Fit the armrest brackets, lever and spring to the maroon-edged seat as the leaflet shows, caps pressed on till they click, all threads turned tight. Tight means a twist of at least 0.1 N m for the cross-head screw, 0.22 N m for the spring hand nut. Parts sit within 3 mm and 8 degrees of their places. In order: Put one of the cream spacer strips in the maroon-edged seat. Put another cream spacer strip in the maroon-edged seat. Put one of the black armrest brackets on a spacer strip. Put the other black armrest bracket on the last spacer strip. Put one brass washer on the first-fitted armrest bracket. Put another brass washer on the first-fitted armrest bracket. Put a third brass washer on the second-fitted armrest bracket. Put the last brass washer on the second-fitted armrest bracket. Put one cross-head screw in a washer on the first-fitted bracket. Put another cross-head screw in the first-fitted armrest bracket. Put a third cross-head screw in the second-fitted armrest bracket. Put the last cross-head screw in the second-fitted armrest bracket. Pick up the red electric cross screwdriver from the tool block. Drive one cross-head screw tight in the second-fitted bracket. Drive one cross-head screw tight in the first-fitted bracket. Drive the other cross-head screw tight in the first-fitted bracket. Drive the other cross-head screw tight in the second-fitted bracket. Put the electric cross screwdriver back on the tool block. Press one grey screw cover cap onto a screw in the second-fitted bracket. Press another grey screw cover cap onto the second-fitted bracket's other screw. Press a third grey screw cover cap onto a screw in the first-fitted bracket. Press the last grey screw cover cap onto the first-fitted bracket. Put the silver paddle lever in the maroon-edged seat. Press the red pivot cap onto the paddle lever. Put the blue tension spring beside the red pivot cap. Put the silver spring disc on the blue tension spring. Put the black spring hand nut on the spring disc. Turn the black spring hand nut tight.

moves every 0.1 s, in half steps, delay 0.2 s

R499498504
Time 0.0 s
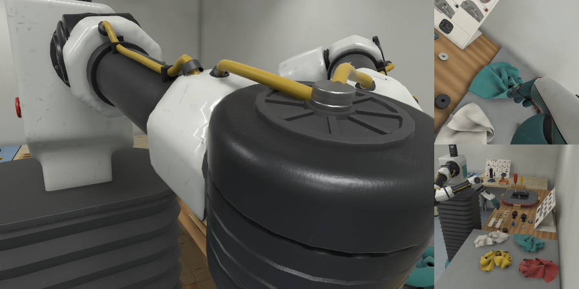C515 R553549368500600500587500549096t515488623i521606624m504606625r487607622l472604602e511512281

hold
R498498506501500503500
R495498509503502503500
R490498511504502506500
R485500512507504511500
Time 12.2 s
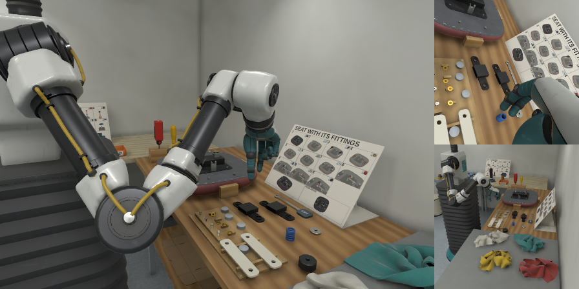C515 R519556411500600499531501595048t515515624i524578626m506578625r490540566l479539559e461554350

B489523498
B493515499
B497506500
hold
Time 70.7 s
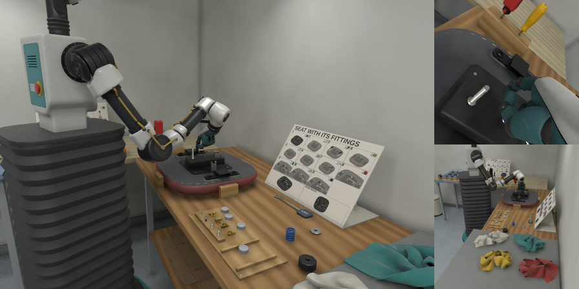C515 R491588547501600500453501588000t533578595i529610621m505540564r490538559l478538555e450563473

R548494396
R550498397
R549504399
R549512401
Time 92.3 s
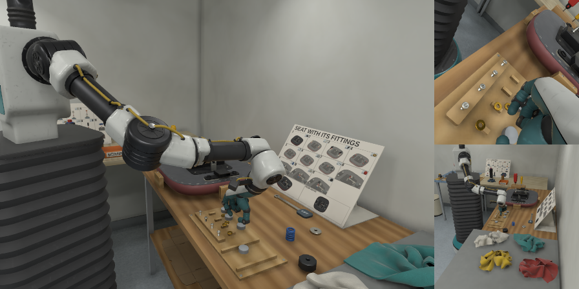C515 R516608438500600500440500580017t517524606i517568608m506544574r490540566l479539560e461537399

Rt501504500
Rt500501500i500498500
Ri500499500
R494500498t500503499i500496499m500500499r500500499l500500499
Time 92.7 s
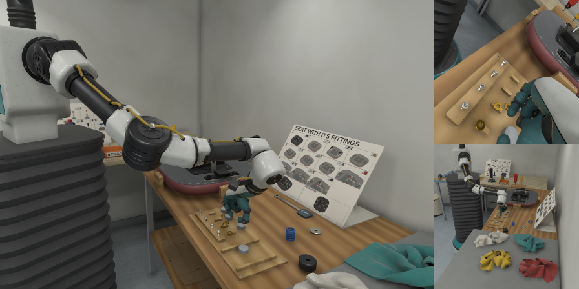C515 R516608438500600500441500580014t517526606i517566608m506544574r490540566l479539560e461537399

R489510494500498500500t500500501i500501500m499500500r500499500l500500501
R483522489t501501500m499500500r500500501l500500501
R477536487m500500501r500500501
R479540488t500501500
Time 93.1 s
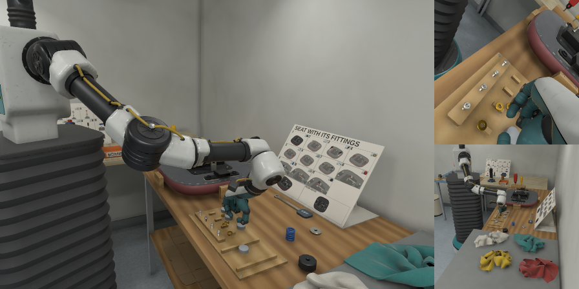C515 R515610437500600500440500580012t517527606i518565607m506544574r490540566l479539560e460538398

R486536493l500500499
R494524498
hold
R497500501
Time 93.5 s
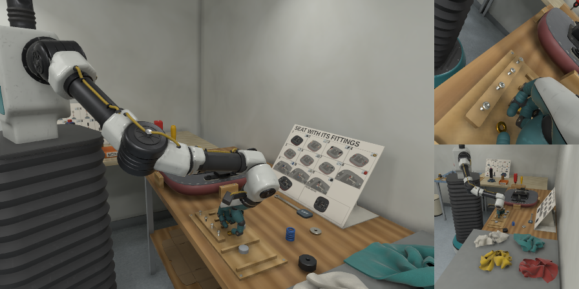C515 R512618435500600500440500580012t517528606i518566608m506544575r490540566l479539560e458541400

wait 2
Rt500505500i500495500
hold
Ri500495500
Ri500495500
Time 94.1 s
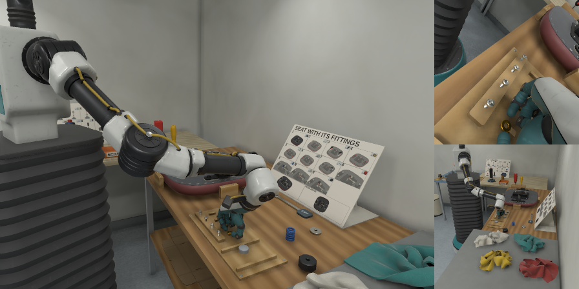C515 R512619435500600500440500580009t517530607i518564608m506544575r490540566l478539559e458542400

Rt500501500i500495500
Rt500502500i501495500
Rt500499499i500499499m500500499r500500499
Rt501502498i501497498m500500497r500500497l501500498
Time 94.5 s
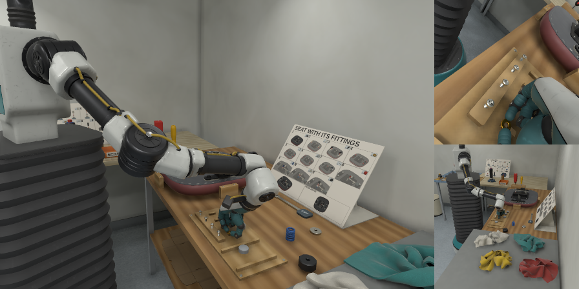C515 R512619435500600500440500580004t517533607i518559608m506544575r490540566l478539559e458542400

R497494501
R497480503t501504499i501497499m500500497r500500497l501500497
R493466514t500504498i500496498m500500497r500500497
R487462547500504500500t500505498i500495498m500500497r500500497l500500498
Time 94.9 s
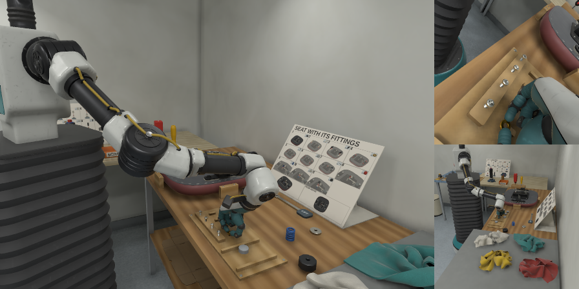C515 R512618435500600500440500580003t518533606i519558608m506544572r490540564l479539557e458541399

R480466578500506500500m500500497r500500497l500500498
R476470602500506500500
R475470610500506500500m500500497r500501497l501501498
R475472610500506500500
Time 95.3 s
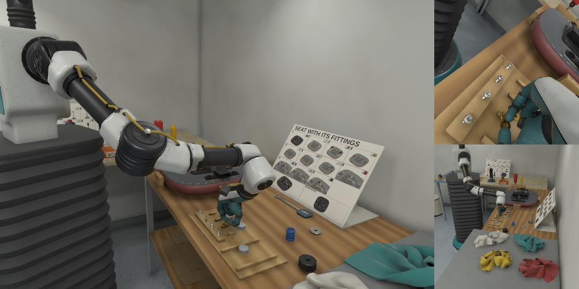C515 R510612446500600500442500581003t518533607i518557607m506544568r490540560l479539555e457542398

R475472610500508500500m500500497r500501498l500501498
R475474610502508501500
R475472610503506499500
R475472610501506498500m500501498r499501499l500501499
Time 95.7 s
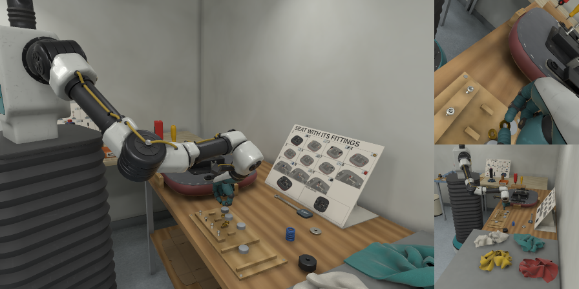C515 R505607468500600500446500584003t518533607i518557607m506544565r490541558l479540552e455550409

R475472610500506500500
R475474610500508500500
R476474608501508498500t500505497i501496499r500501499
R475474606501506498500
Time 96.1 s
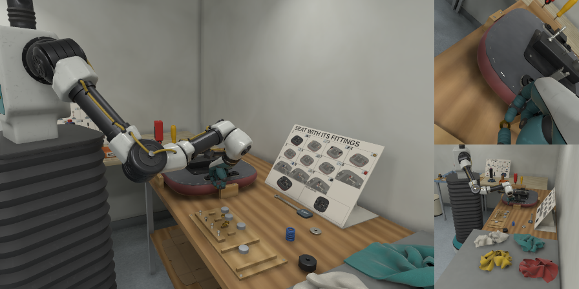C515 R501602491500600500450500586003t518533607i518557607m506545563r490542557l478541551e452557427

R477474594500506500500
R482480572
R488486545
R493492519
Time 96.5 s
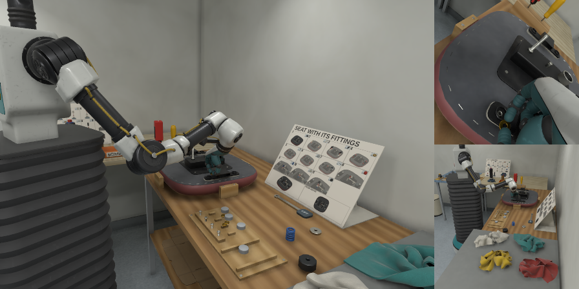C515 R497597511500600500454500589003t518533607i519558608m506545562r490542556l478541551e448559445

hold
hold
hold
R494504498
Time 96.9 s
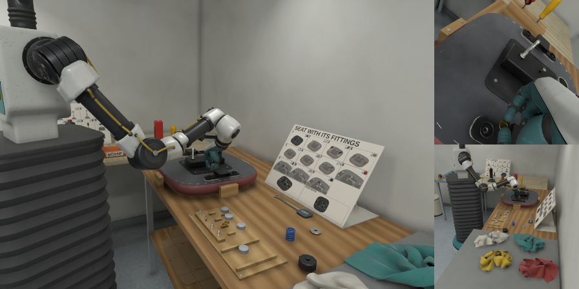C515 R496596515500600500454500589003t518533607i519558608m506545562r490542556l478541551e448559448

R490514492
R487522489
R488526487
R491522490
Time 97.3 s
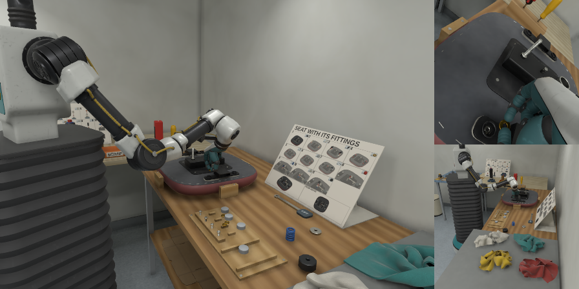C515 R495599514500600500454500589003t518533607i519558608m506545562r490542556l478541551e447560446

R493516495
hold
hold
R498498499
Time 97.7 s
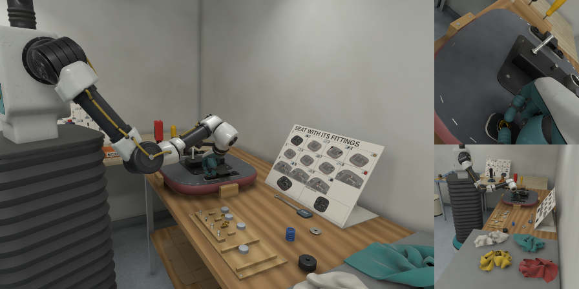C515 R494603513500600500454500589003t518533607i519557608m506545562r490542556l478541551e445562445

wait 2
Rt500503498i500498499
Rt500499500i500499500
Rt500498500i500502500
Rt500495501i500504500
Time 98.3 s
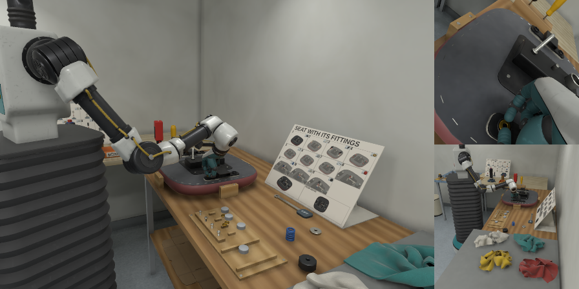C515 R494603513500600500454500589003t518533607i519558608m506545562r490542556l478541551e445562445

Rt500492501i499509500m500499503r500499502l500499501
Ri499510500m500499507r500497503l501497503
Rt500495500i499505500m500499508r500499506l500498505
Rt500501499i499501500m500500506r500499504l500499503
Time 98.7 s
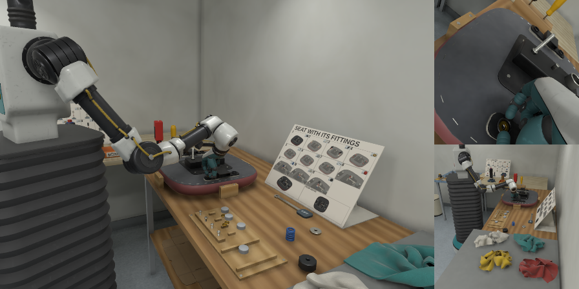C515 R494603513500600500454500589014t518526608i518566608m506544566r490541558l478540552e445562445

R498488499t500503499i500499500m500500505r500500503l500500502
R496476499i500499500r500500502l501500502
R504472478r500500502
R515482442r500500502l501500502
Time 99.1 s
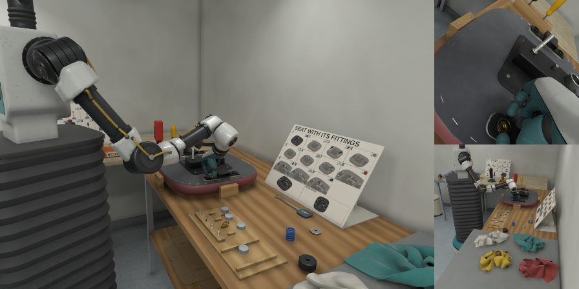C515 R494601513500600500454500589013t518527607i518567608m506543573r490540563l478539556e446561444

R526494411r500500502l500500502
R528506399r500500502
R528510398500502500500l500500501
R528512398
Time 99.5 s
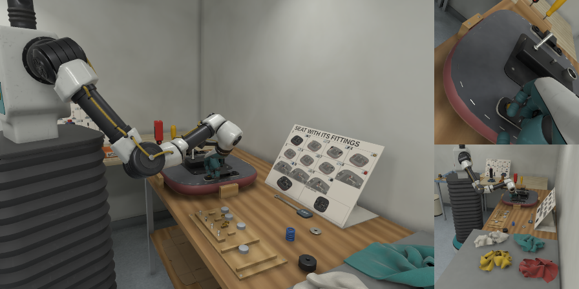C515 R499600497500600500454500589012t517528606i518566608m506543574r490540565l479539559e450559429

R528512398
R528512398
R528512398
R531512396
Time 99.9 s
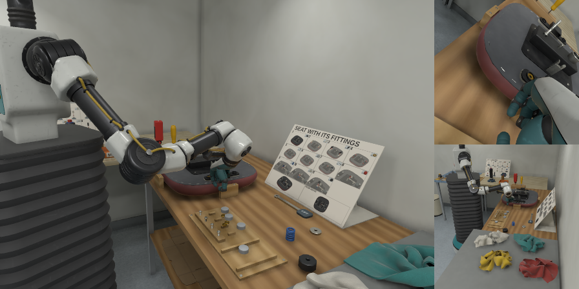C515 R505603476500600500455500589012t517528606i518566608m506543574r490540566l479539559e454551409

R530512400
R528512404
R524510417
R515506440
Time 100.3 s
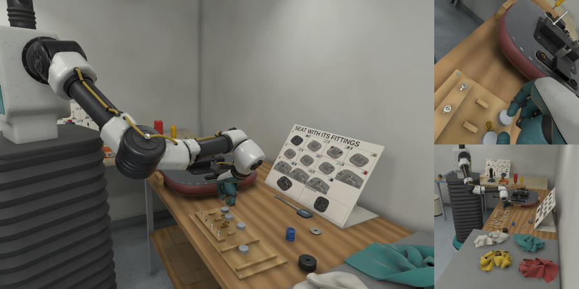C515 R511606456500600500455500589012t517528606i518566608m506543574r490540566l479539559e457541397

R508502467
hold
hold
hold
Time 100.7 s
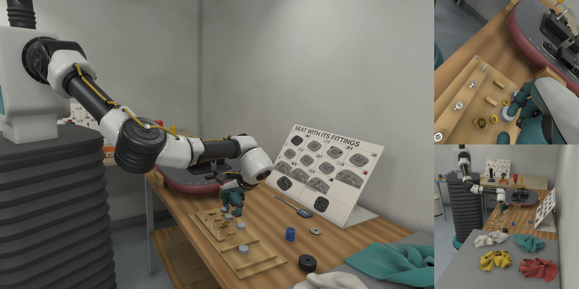C515 R513608447500600501455500589012t517528606i518566608m506543574r490540566l479539559e458537395

R489508500
R482520498
R474534495
R474540495
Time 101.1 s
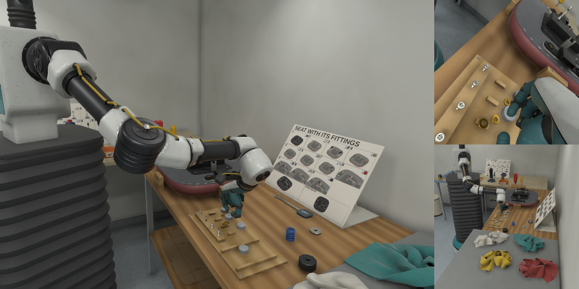C515 R512610447500600500455500589012t517528606i518566608m506543574r490540566l479539559e457538394

R482538498
R492528499498500499500
R497512501
hold
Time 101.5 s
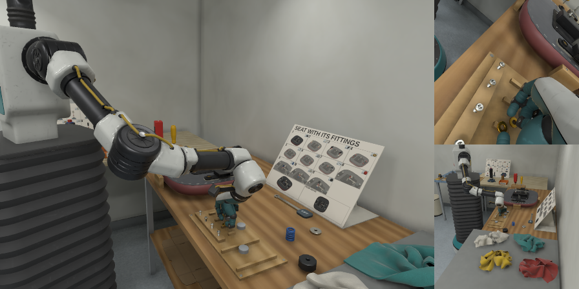C515 R509618446500600500455500589012t517528606i518566608m506543574r490540566l479539559e454542395

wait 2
Rt500505500i500495500
hold
Ri501495500
Ri501495500
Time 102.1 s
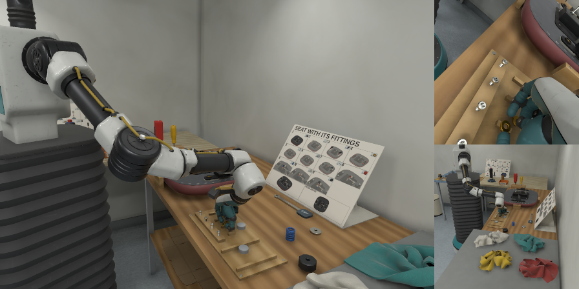C515 R509618446500600500455500589009t517530607i518564608m506543574r490540566l479539559e454543396

Rt500501500i501495500
Ri500499500
Rt500500499i500499499
Rt500502498i500497498m500500497r500500497l500501498
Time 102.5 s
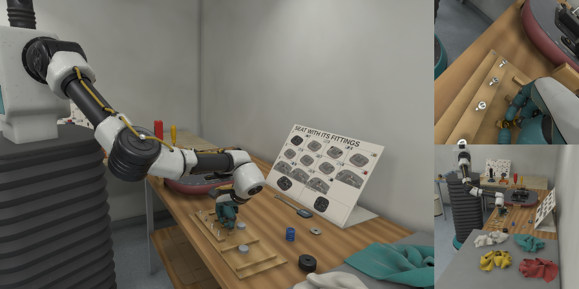C515 R509618446500600500455500589004t517532607i519559608m506543574r490540566l479539559e454543396

R497490501l501500497
R497476503t501504499i501496499m500500497r500500497l501500497
R502464524500504500500i501495498m500500497r500500497l501501498
R509462558500512500500t500502499i500497499m500500497r500500497l500501498
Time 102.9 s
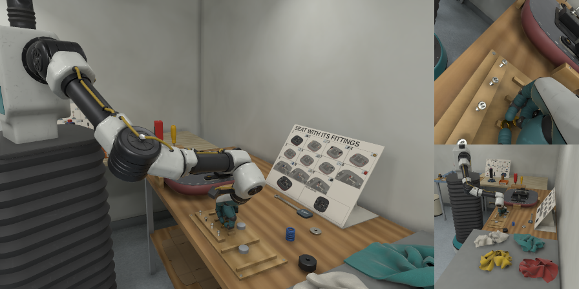C515 R509617446500600500455500589004t518533606i518559608m507543571r490540563l479539557e455541394

R512462590500516500500m500500497r500501498
R515464605500518500500
R518466611500520500500
R518468611500520500500
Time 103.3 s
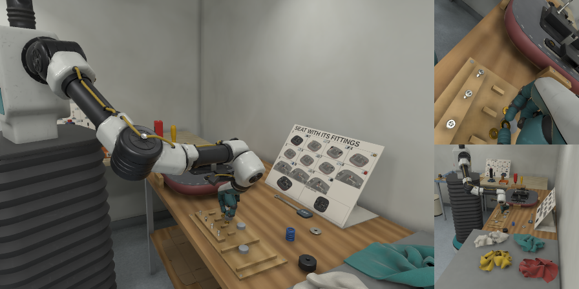C515 R511610459500600500462500593003t518533607i518559608m507543567r490541560l479540555e456545401

R518468611501520498500
R516466608501520498500
R516466610501520498500
R516466610500520500500
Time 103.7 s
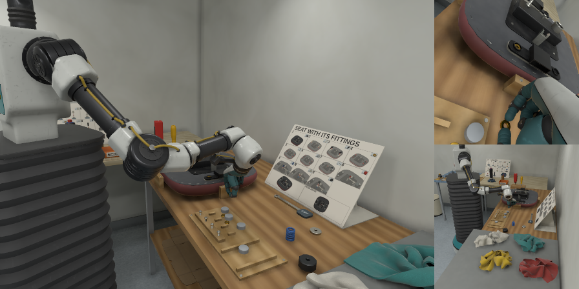C515 R515604481500600500476500597003t518533606i518559608m507543567r490541560l479540555e456553420

R516468610500520500500
R518472611501520498500i501496498
R516478610499520497500m500501500r500501499l500501499
R515486605499520497500t500503498i501495497m500501499
